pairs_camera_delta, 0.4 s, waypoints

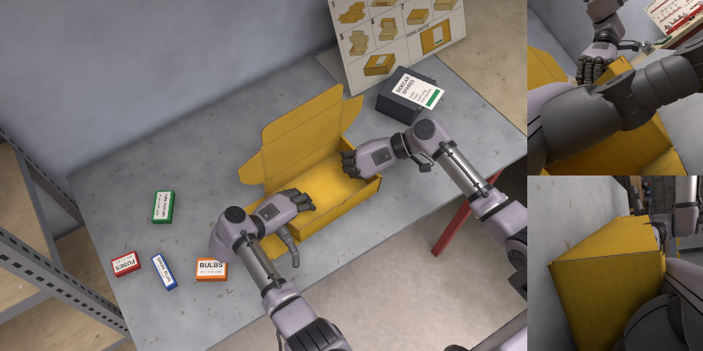R 214 -22 1155, -49 1 87, -74 53 -42, 8, tips 17 13 127, 20 37 111, 5 36 111, -10 36 108, -29 51 107. L 86 107 1127, 46 16 87, -64 74 20, 81, tips 118 7 27, 24 -91 126, 5 -88 125, -14 -84 122, -37 -92 108. Base. Camera 1028, -8 -50 -86

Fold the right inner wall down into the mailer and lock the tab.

R: position x=+3 y=+15 z=+12 rotation rx=-0.6 ry=-3.1 rz=+0.2 grip=-1 thumb thumb_x=+0 thumb_y=-13 thumb_z=-3 index index_x=+0 index_y=-1 index_z=-1 middle middle_x=+0 middle_y=-4 middle_z=-3 ring ring_x=+1 ring_y=-8 ring_z=-7 little little_x=+0 little_y=+0 little_z=+1 | L: position x=+6 y=+11 z=+7 rotation rx=-0.2 ry=+1.0 rz=-0.5 grip=-1 thumb thumb_x=+0 thumb_y=+0 thumb_z=+0 index index_x=+0 index_y=+0 index_z=+0 middle middle_x=+0 middle_y=+1 middle_z=+0 ring ring_x=+0 ring_y=+0 ring_z=+0 little little_x=-1 little_y=+0 little_z=+0 | base forward=+0 left=+0 turn_left=+0.0
